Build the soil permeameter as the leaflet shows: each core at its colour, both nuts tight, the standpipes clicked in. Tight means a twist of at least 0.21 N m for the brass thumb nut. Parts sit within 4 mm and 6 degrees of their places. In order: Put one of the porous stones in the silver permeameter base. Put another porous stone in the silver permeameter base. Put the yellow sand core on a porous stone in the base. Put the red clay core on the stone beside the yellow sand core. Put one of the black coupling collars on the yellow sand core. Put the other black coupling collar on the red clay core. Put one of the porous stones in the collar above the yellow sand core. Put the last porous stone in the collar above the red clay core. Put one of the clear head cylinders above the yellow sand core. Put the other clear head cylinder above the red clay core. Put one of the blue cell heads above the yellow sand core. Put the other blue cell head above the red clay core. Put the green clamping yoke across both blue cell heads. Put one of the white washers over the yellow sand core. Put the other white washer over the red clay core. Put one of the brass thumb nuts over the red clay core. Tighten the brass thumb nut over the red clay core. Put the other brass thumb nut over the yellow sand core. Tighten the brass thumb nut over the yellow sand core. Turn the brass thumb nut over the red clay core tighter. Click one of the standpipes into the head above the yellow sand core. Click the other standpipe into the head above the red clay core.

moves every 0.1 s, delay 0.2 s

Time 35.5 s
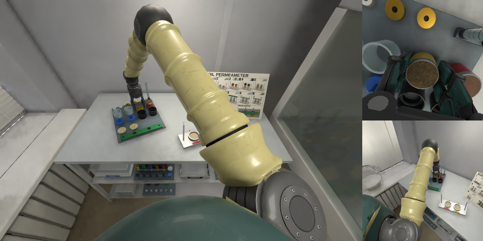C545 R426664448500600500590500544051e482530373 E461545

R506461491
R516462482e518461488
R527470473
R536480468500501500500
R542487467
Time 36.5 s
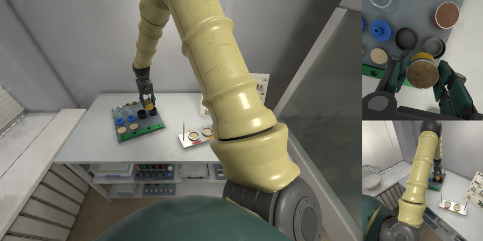C545 R452643427500600501591500542051e500496361 E461545

R550501477
R550502479499501499500
R551503479499501499500
R551504480500502499500
R551503481
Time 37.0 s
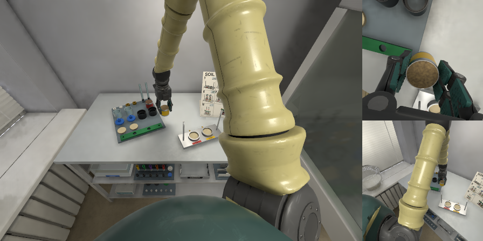C545 R479643414499600500591501541051e515486357 E461545

R552504481
R552505481500501499500
R551505483e533496498
R551506483499501500500e534498499
R551507483499502500500e530499499
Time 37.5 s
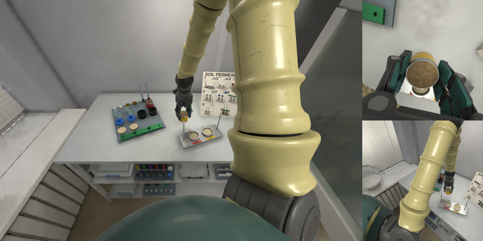C545 R507646404500600501592500539051e531481355 E461545

R549508483e527500499
R541509484e522502500
R534509487e517503502
R523508491e510503503
R513507494e504504504
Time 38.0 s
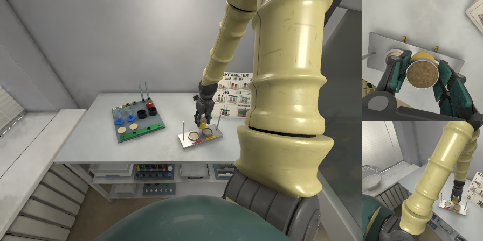C545 R534651395499600500593501537051e549481354 E461545

R505505497e500503503
R502502498e499502502
R500500499e499501501
hold
hold
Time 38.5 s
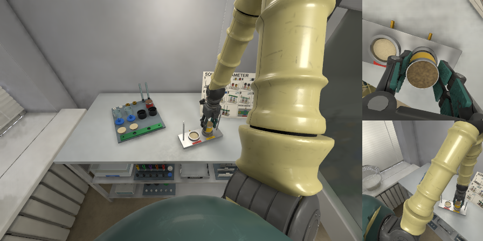C545 R541655392500600500593500537051e552483356 E461545

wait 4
R499498500
hold
hold
hold
R500500499
R501502498
R501503498
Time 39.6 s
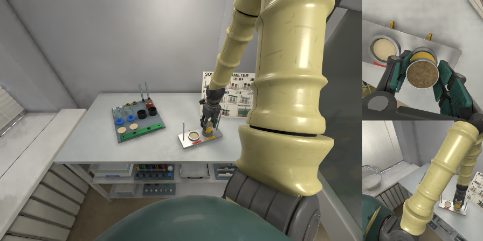C545 R541654392500600500593500537051e552483356 E461545

R500504499
R499504500
R499504500
R500504499
R500504499
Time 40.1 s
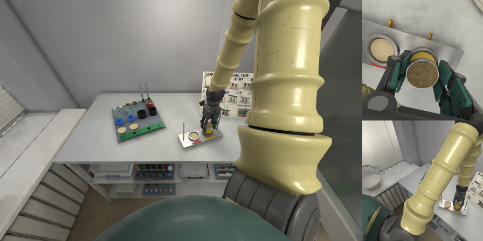C545 R541657392500600500593500537051e551484358 E461545

R500503499
hold
R499499499500501500515
R499500499500501500510
hold
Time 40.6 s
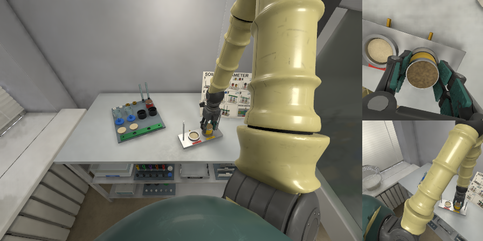C545 R541659392500600500593500537051e551486360 E461545

R500499500
hold
hold
hold
R499492499
